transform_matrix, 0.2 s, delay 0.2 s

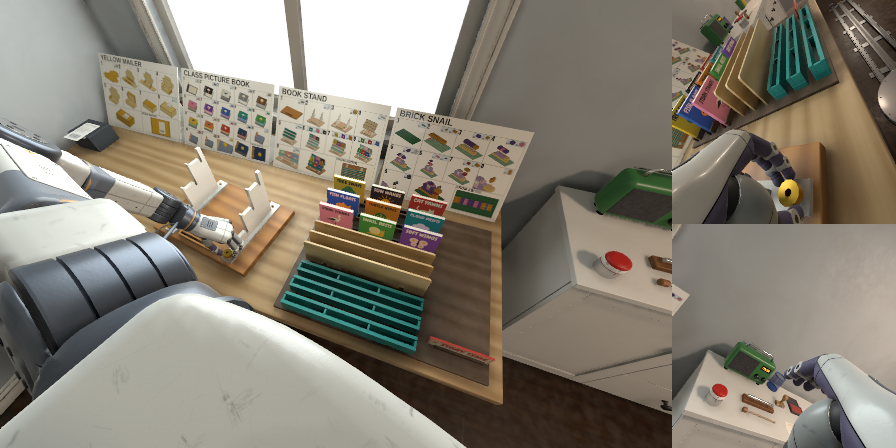R 501 -405 377, 53 0 -85, 85 0 53, 96, tips 15 -12 123, 21 106 124, 4 106 125, -13 107 122, -28 104 102. L 264 561 53, 1 -1 -100, -61 79 -1, 26, tips 16 -26 124, 24 -66 125, 7 -67 124, -9 -41 58, -22 -40 53. Base. Head 37 52. Camera 110 45 750, 49 36 -79, 60 -80 0
right matrix: -0.001 0.848 0.530 0.501 1.000 0.002 -0.002 -0.405 -0.003 0.530 -0.848 0.377; gripper: 0.096; thumb: 0.015 -0.012 0.123; index: 0.021 0.106 0.124; middle: 0.004 0.106 0.125; ring: -0.013 0.107 0.122; little: -0.028 0.104 0.102
left matrix: -0.794 -0.609 0.005 0.264 -0.609 0.793 -0.012 0.561 0.003 -0.013 -1.000 0.053; gripper: 0.026; thumb: 0.016 -0.026 0.124; index: 0.024 -0.066 0.125; middle: 0.007 -0.067 0.124; ring: -0.009 -0.041 0.058; little: -0.022 -0.040 0.053
base: 0.000 0.000 0.000
head: 0.638 0.914

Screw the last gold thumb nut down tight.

right matrix: -0.001 0.848 0.529 0.501 1.000 0.004 -0.003 -0.405 -0.005 0.529 -0.848 0.377
left matrix: -0.540 -0.842 0.001 0.262 -0.842 0.540 -0.005 0.561 0.004 -0.004 -1.000 0.053; gripper: 0.022; thumb: 0.018 -0.029 0.124; little: -0.021 -0.040 0.053
